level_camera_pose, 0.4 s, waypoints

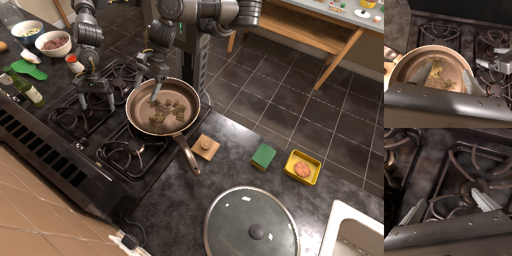R -387 709 549, 0 89 -46, -100 0 1, 110. L -156 563 510, -35 84 -41, -75 0 66, 75. Camera 743, 2 85 53, 100 -3 0
R403677387500589454400500501110 L461641377465584459425500566075

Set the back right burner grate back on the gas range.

R403676388499588453400500502110 L461641377464584459425500566075
